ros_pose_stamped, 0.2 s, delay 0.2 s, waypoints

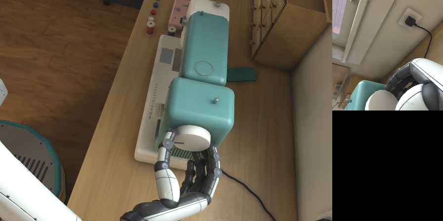R 731 31 227, -4 100 6, 92 6 -38, 79, tips 21 16 177, 30 116 178, 6 115 178, -17 108 173, -39 111 155. Camera 645 -261 797, 2 54 -84, 97 19 15
pose: {position: {x: 0.7305, y: 0.0309, z: 0.2265}, orientation: {x: -0.562, y: -0.394, z: -0.392, w: 0.612}}
gripper: {position: 0.0786}
thumb: {thumb_x: 0.0209, thumb_y: 0.0158, thumb_z: 0.1769}
index: {index_x: 0.0302, index_y: 0.1161, index_z: 0.1782}
middle: {middle_x: 0.0056, middle_y: 0.1154, middle_z: 0.1785}
ring: {ring_x: -0.0173, ring_y: 0.1079, ring_z: 0.1729}
little: {little_x: -0.0392, little_y: 0.1113, little_z: 0.1552}

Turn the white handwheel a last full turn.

pose: {position: {x: 0.7293, y: 0.0303, z: 0.2281}, orientation: {x: -0.425, y: -0.572, z: -0.540, w: 0.448}}
gripper: {position: 0.0636}
thumb: {thumb_x: 0.0206, thumb_y: 0.0177, thumb_z: 0.1769}
index: {index_x: 0.0300, index_y: 0.1116, index_z: 0.1779}
middle: {middle_x: 0.0058, middle_y: 0.1117, middle_z: 0.1780}
ring: {ring_x: -0.0173, ring_y: 0.1077, ring_z: 0.1728}
little: {little_x: -0.0391, little_y: 0.1111, little_z: 0.1552}
